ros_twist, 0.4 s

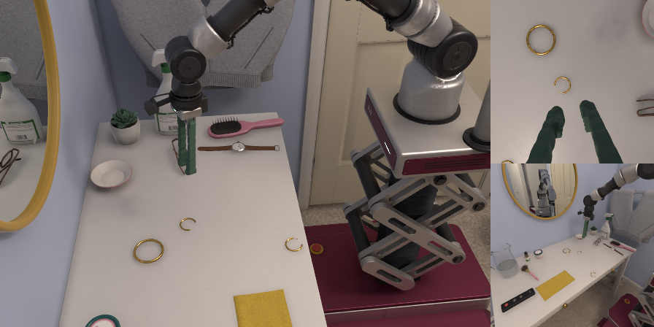R 655 160 166, 7 7 -100, 44 -90 -4, 21. Camera 597 1061 951, -6 -75 -66, -100 9 -1

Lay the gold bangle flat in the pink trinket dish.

twist: {linear: {x: 0.091, y: 0.166, z: -0.108}, angular: {x: 0.08, y: -0.13, z: 0.68}}
gripper: {position: 0.021}
